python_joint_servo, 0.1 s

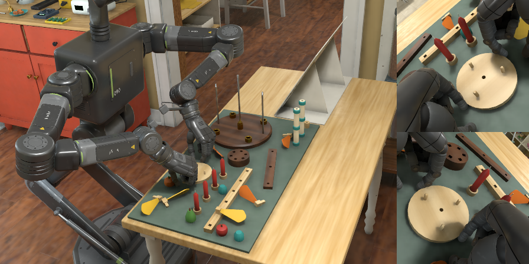R joints 89 67 -98 125 70 -46 33, 410 -185 24, -15 11 -98, 83 55 -7, 12, tips 15 27 125, 15 64 125, 6 43 74, -10 40 66, -22 39 60. L joints 96 19 -105 120 46 -69 100, 390 -56 24, -12 -15 -98, -95 29 7, 12, tips 15 -27 124, 15 -64 125, 6 -44 74, -10 -40 66, -21 -39 59. Torso joints 212. Base. Camera 1083 -1247 955, -42 74 -52, 89 45 -8
right.servo_j([1.550, 1.173, -1.709, 2.174, 1.214, -0.796, 0.576])
right.gripper.move(0.012)
right.move_thumb(0.015, 0.027, 0.125)
right.move_index(0.015, 0.064, 0.125)
right.move_middle(0.006, 0.043, 0.074)
right.move_ring(-0.010, 0.040, 0.066)
right.move_little(-0.022, 0.039, 0.060)
left.servo_j([1.667, 0.325, -1.840, 2.096, 0.796, -1.201, 1.745])
left.gripper.move(0.012)
left.move_thumb(0.015, -0.027, 0.124)
left.move_index(0.015, -0.064, 0.125)
left.move_middle(0.006, -0.044, 0.074)
left.move_ring(-0.010, -0.040, 0.066)
left.move_little(-0.021, -0.039, 0.059)
torso.move(0.212)
base.move(0.000, 0.000, 0.000)

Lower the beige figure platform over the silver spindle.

right.servo_j([1.552, 1.173, -1.708, 2.179, 1.221, -0.796, 0.573])
right.gripper.move(0.013)
right.move_thumb(0.015, 0.027, 0.124)
right.move_index(0.015, 0.069, 0.126)
right.move_ring(-0.010, 0.040, 0.067)
right.move_little(-0.021, 0.038, 0.060)
left.servo_j([1.669, 0.321, -1.836, 2.093, 0.801, -1.196, 1.741])
left.gripper.move(0.014)
left.move_index(0.015, -0.068, 0.126)
